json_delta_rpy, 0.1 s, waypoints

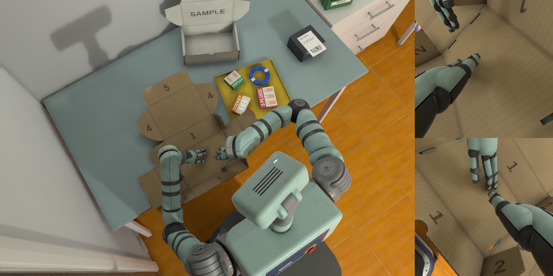R 345 -41 861, -46 -5 -89, 88 8 -46, 24, tips 47 87 62, 22 118 84, 3 129 86. L 461 90 788, 0 18 -98, -8 98 18, 25, tips 46 -87 63, 23 -120 81, 3 -129 86. Base. Camera 46 227 2256, 30 -17 -94, -55 -84 -2

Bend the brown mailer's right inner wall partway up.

{"right": {"position": {"x": 0.9, "y": -2.1, "z": -0.9}, "rotation": {"roll": 0.3, "pitch": 0.0, "yaw": 0.2}, "grip": 0.29, "thumb": {"thumb_x": 0.6, "thumb_y": -0.1, "thumb_z": 0.7}, "index": {"index_x": 0.4, "index_y": 2.3, "index_z": -3.1}, "middle": {"middle_x": -0.1, "middle_y": 0.0, "middle_z": 0.0}}, "left": {"position": {"x": -0.3, "y": 0.1, "z": -10.3}, "rotation": {"roll": 4.6, "pitch": 1.3, "yaw": 0.0}, "grip": 0.12, "thumb": {"thumb_x": -0.2, "thumb_y": 0.2, "thumb_z": 0.1}, "index": {"index_x": -0.3, "index_y": -0.5, "index_z": 0.2}, "middle": {"middle_x": 1.9, "middle_y": 14.2, "middle_z": 13.1}}, "base": {"forward": 0.0, "left": -0.1, "turn_left": 0.0}}
